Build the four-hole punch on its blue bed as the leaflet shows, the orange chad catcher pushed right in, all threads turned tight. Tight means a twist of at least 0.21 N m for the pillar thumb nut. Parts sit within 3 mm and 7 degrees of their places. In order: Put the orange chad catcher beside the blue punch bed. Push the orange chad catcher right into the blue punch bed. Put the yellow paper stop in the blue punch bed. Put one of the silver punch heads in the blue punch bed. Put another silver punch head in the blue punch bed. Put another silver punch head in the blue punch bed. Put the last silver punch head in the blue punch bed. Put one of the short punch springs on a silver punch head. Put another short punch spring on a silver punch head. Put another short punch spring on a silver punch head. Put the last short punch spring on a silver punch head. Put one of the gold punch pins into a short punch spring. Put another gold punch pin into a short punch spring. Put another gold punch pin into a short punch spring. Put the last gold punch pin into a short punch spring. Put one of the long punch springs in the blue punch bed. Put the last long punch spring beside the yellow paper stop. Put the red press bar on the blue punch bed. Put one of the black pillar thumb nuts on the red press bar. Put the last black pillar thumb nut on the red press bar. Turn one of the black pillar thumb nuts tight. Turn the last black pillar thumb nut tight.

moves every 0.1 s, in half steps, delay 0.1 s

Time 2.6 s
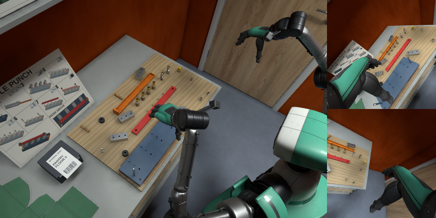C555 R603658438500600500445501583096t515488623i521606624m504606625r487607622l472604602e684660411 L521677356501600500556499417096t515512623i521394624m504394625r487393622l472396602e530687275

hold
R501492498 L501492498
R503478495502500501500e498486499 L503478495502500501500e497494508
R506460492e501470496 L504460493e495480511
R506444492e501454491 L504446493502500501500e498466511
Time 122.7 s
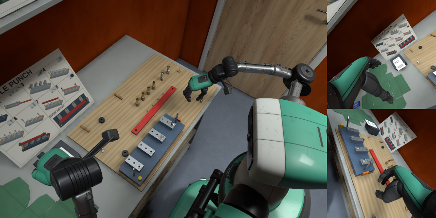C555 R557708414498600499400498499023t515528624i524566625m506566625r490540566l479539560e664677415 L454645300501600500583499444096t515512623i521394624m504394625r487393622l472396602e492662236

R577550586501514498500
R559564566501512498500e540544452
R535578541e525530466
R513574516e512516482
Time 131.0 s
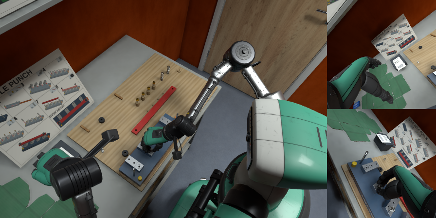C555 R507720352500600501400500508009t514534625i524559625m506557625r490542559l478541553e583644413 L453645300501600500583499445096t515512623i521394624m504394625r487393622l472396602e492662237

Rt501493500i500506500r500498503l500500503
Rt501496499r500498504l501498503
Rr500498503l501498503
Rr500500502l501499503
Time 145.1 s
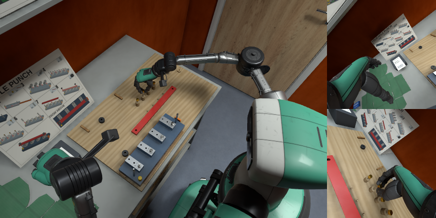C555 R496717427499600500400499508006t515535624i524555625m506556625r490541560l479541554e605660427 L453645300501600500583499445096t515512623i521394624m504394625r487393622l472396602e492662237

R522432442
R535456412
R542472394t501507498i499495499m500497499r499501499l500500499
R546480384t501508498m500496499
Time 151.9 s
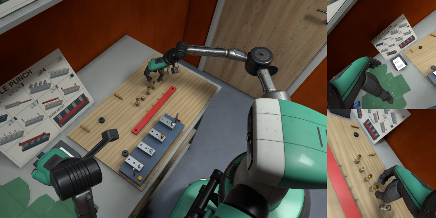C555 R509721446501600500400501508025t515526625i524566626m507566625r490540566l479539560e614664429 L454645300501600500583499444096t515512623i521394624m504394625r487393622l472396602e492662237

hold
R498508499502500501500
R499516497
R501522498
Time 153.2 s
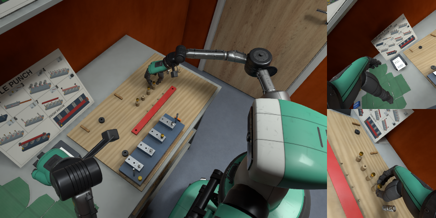C555 R509726446500600501400500508014t515532625i524559626m507562626r490540566l479539560e614665429 L453645300501600500583499445096t515512623i521394624m504394625r487393622l472396602e492662237

Rt500505500i500494500m500494500
Rt500504500i500495500m500495500
Rt501500500i499498500m500499500
Rt501505498i499497498m499498498r500500499l500500499
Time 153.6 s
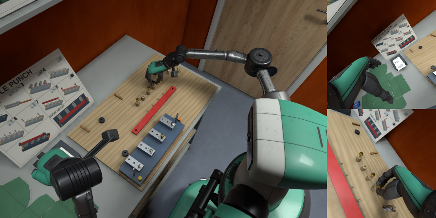C555 R509725446500600501400500508007t514534625i524555626m507558626r490540566l479539560e614665429 L454645300501600500583499445096t515512623i521394624m504394625r487393622l472396602e492662237

Rt501510497i499496498m499496498r500500497l501500497
Rt501509497m500497498
R500492500t501506498i499497499m500498499r500500497l501501497
R500478500r500500497l500500497
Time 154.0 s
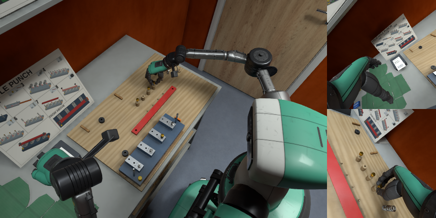C555 R509726446500600501400500508006t515535624i524555626m506557625r490540563l479539557e614665429 L453645300501600500583499445096t515512623i521394624m504394625r487393622l472396602e492662237

R500458500r500500497l500500498
R501438498l500501498
R506426487
R511422469r500501499l500501499e521470497
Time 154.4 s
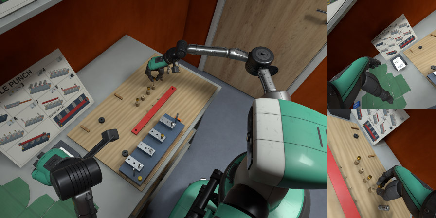C555 R509716446500600501400500508006t515535624i524555626m506557625r490540560l479540554e615663429 L453645300501600500583499445096t515512623i521394624m504394625r487393622l472396602e492662237

R523434441e533470498
R532454409r500501499l500501499e544478498
R541474388500500500500t500507498i499496498r499501498e547490498
R544482380t500508498i499495498m500497499l500501498e541490496
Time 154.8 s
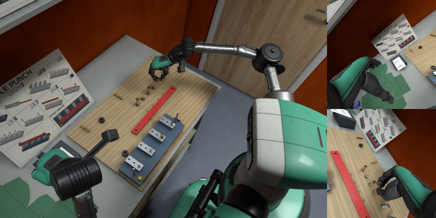C555 R513705432499600501400499508006t515535624i524555626m506557625r490541559l478541553e621658429 L453645300501600500583499445096t515512623i521394624m504394625r487393622l472396602e492662237

R544484380r500501498
R544484380
R544482380r500501499l500500499
R544484380
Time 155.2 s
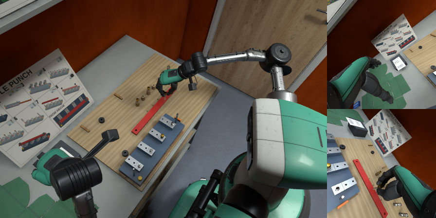C555 R523701405499600501400499508006t514535624i524555625m506558625r490542557l478542551e629656428 L453645300501600500583499445096t515512623i521394624m504394625r487393622l472396602e492662237

R541492388
R534508402e491486499
R524522432e488492499
R512528465e494496501
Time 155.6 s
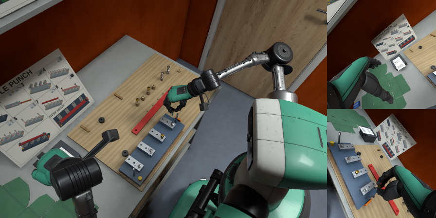C555 R529701387499600501400499508006t514535624i524555625m506558625r490542557l478542551e628655428 L454645300501600500583499444096t515512623i521394624m504394625r487393622l472396602e492662237

R504526491e497502501
R500512500498500499500e497504501
hold
hold
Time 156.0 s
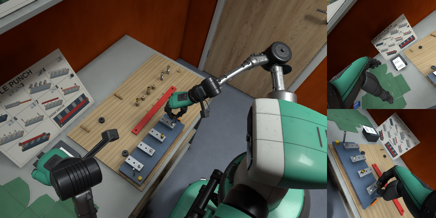C555 R530705384500600500400500508006t514535624i524555625m506558625r490542557l478542551e627655428 L453645300501600500583499444096t515512623i521394624m504394625r487393622l472396602e492662237

hold
R500506500503500502500
R500512500507500504500
R501518498507500504500
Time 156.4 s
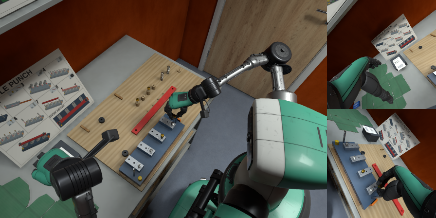C555 R530706384499600502400499508006t514535624i524555625m506558625r490542557l478542551e627655428 L454645300501600500583499444096t515512623i521394624m504394625r487393622l472396602e492662237

R501518498
R501518498
R500518500
R498518499
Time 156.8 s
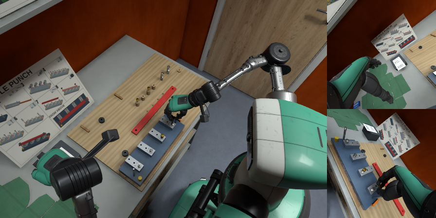C555 R530710384498600504400497508006t514535624i524555625m506558625r490542557l478542551e627656428 L454645300501600500583499445096t515512623i521394624m504394625r487393622l472396602e492662237

R498518499t502507498m500496498r500501499
R500522500
R503526499
R503526499
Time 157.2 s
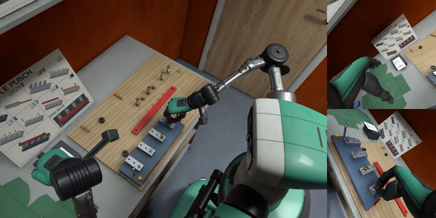C555 R530714384498600504400497508006t514535624i524555625m506557625r490543556l478542551e626658428 L453645300501600500583499445096t515512623i521394624m504394625r487393622l472396602e492662237

R500524500
R500514500
R500506500
hold
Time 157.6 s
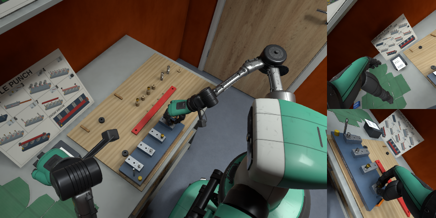C555 R530718384497600504400497508006t515535624i524555625m506557625r490543556l478542551e626659429 L453645300501600500583499445096t515512623i521394624m504394625r487393622l472396602e492662237

hold
hold
Rt501504499i499498499m500498499
Rt499500500i500499500m500499500
Rt500499500i500501500m500501500
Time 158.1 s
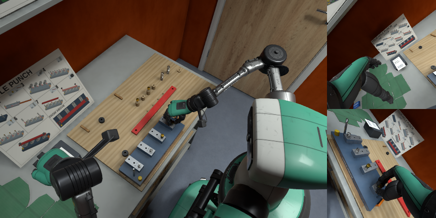C555 R530718384497600504400497508006t515535624i524555625m506557625r490543556l478542551e626659429 L454645300501600500583499445096t515512623i521394624m504394625r487393622l472396602e492662237

Rt500498500i500502500m500502500
Rt500498500i500503500m500503500
Rt500497500i500503500m500503500
Rt501494500i500509500m500507500r500498503l500499503
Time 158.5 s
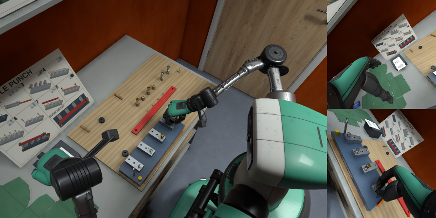C555 R530718384497600504400497508012t514532624i524558625m506560625r490543556l478542551e626659429 L454645300501600500583499445096t515512623i521394624m504394625r487393622l472396602e492662237

Rr500497504
Ri500506500r500498506l501498506
Rt500499500r500499503l501500503
Rr500500502l500500503
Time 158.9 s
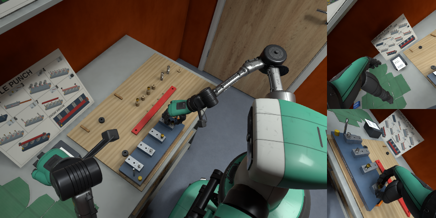C555 R530718384497600504400497508024t515527624i524566625m506566625r490540561l478540556e626659429 L454645300501600500583499445096t515512623i521394624m504394625r487393622l472396602e492662237

Rr500500502l500500502
R500492500
R500478500r500500502
R498456503r500500502l501500501e503480495
R494434508r500500502e504474493
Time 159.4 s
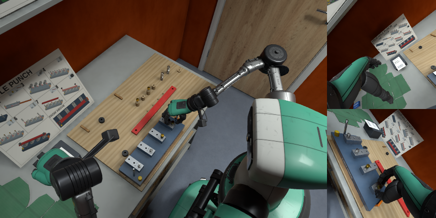C555 R530715384498600504400497508025t515527624i524566625m506566625r490540564l478540558e626658429 L453645300501600500583499445096t515512623i521394624m504394625r487393622l472396602e492662236

R483434529l500499501e506476494
R467460564499500497500l500499501
R449486594
R441510610497500498500
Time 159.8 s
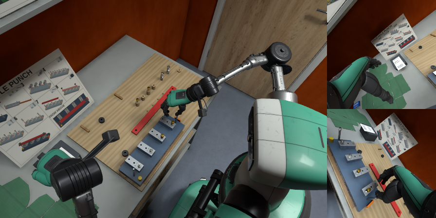C555 R526705393498600504400498508025t515527624i524566625m506566625r490540566l479539560e626655428 L454645299501600500583499445096t515512623i521394624m504394625r487393622l472396602e492662236

R440522611
R439526613497500501500e466510504
R440526611e458504501
R439526613498500499500
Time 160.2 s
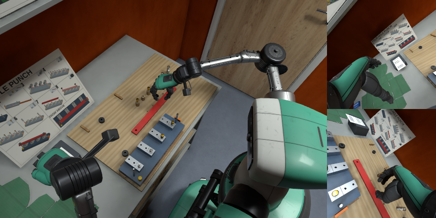C555 R515708412499600502400499508025t515527624i524566625m506566625r490540566l479539560e622657429 L454645300501600500583499445096t515512623i521394624m504394625r487393622l472396602e492662236

R445532603
R454542587
R468546558
R483540529
